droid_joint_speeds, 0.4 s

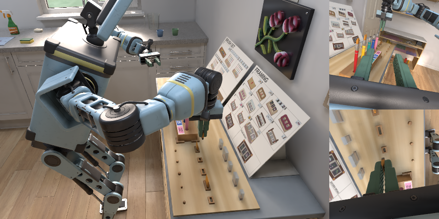R joints 137 59 -103 102 -78 93 -48, 496 -338 1018, 0 1 -100, -100 1 0, 5. L joints 75 93 -68 137 14 35 -120, 356 195 1066, 25 -97 4, -97 -25 1, 36. Torso joints 409. Base. Camera 317 -989 1559, 6 83 -55, 100 -9 -2

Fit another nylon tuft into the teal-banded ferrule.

[0.09, -0.43, 0.12, 0.07, 0.21, 0.03, 0.51, 1.00, -0.01, 0.00, -0.01, 0.00, 0.00, 0.00, -0.01, 0.68, 0.003, 0.000, 0.000, 0.000]
